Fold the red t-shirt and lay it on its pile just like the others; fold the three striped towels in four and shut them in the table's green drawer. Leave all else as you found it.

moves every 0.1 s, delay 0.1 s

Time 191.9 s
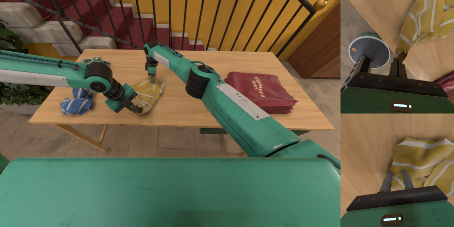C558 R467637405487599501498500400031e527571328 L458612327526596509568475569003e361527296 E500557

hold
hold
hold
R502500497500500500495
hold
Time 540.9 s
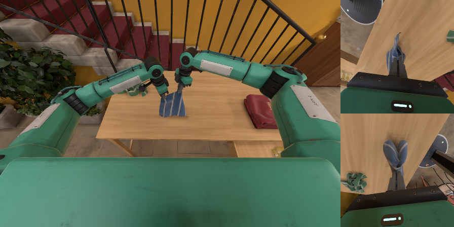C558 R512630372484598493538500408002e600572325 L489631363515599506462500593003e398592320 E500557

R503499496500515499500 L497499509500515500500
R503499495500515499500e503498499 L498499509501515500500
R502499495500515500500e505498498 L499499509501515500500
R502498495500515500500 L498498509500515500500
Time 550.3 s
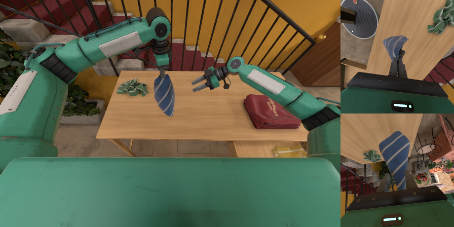C558 R531612365419559500500500400043e636586293 L489593365500600507475494597003e403557331 E500557

R501504499500500503500 L498497499501485497500
R501504499500500503500 L497498499501485497500
R502503499500500502500 L497498498501485497500
R502504498500500502500 L498497498501485497500
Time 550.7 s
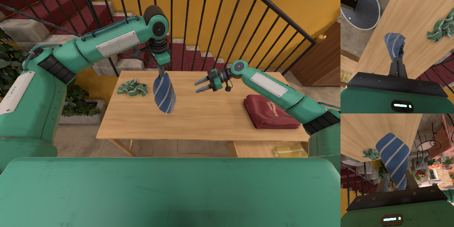C558 R533614365416554500500500400046e637588290 L488592365502600508454494589003e401558330 E500557

R502504498500500503500 L499497499501485497500
R502504499500500503500 L499497499502485497500
R502504499500500503500 L498497499502485497500
R501503499501500503500 L497497499501485496500
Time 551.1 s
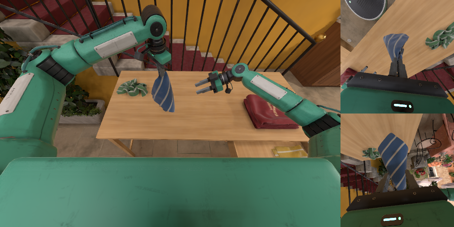C558 R535616365414551500500500400046e637590289 L488591365505599511435495576003e400559329 E500557

R501503499500500503500 L497497499501485496500
R502504498500500502500 L498497498501485497500
R502504498500500502500 L499498498500485497500e500498500
R502504499500500503500 L499499498499485496500
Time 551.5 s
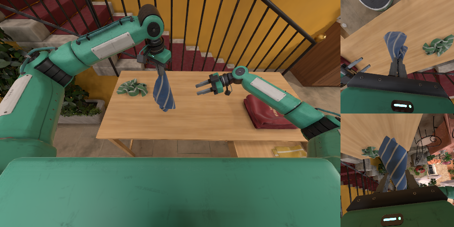C558 R536618365412547500500500400046e637592287 L487590365507599514419497559003e398560329 E500557

R502504499500500503500 L499499499498485496500
R501504499500500503500 L499499499498485496500
R502504499500500503500 L499499499498485496500
R502504498500500503500 L499499498499485496500
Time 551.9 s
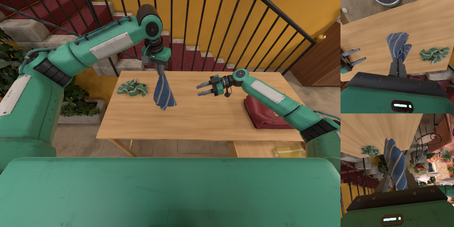C558 R537620365410543500500500400046e637595286 L487590365509599513408504539003e397560328 E500557

R502503499501500502500 L499499498499485496500
R502503499500500502500 L499499499498485496500
R502504498500500503500 L498499499498485496500
R502504499500500503500 L498499499499485496500
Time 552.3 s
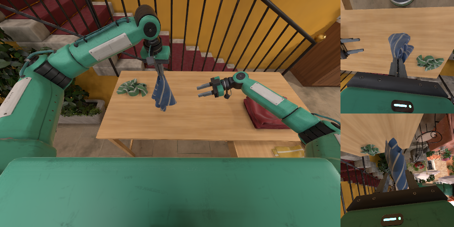C558 R538622365408539500500500400046e636597284 L487590365512598513402510517003e396562328 E500557

R502504499500500503500 L499499499499485496500
R502504499500500503500 L499499499498486496500
R502504499500500503500 L499499498498486496500
R501503498500500502500 L499499498497485495500
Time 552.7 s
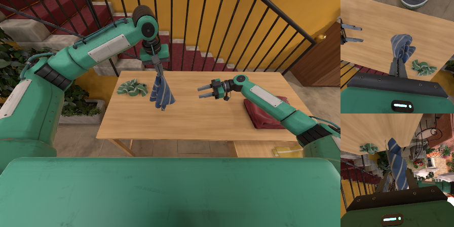C558 R540625365406534500500500400046e636599283 L487590365515598514401516494003e395564327 E500557

R501503498500500502500 L499499498497485495500
R502504499500500503500e498503500 L499499499497486496500
R502504499501500503500 L499499499497486496500
R502503499501500503500 L500499499497485496500
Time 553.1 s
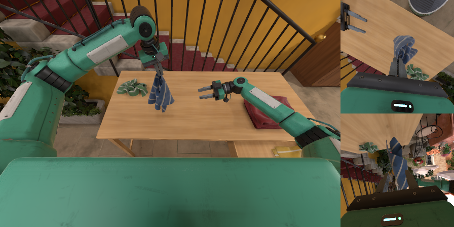C558 R541627365405530500500500400046e636601282 L487590365519597513407522470003e394566326 E500557

R501504498500500503500 L499499498497485496500e499503499
R502504498500500503500 L499499498497486495500
R502503499500500502500 L499499499497486495500
R502503499500500502500 L499500499497485496500
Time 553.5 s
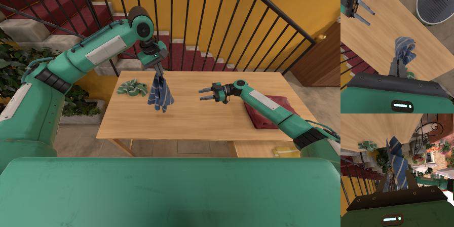C558 R542629365403526500501501400046e635603281 L487590365522597513417526451003e393568326 E500557

R502504499500500503500 L499499499497485496500
R502505499500500503500 L499499499497485495500
R502504499500500503500 L499499499497485496500
R502503499500501503500 L498499498496486496500e499502499
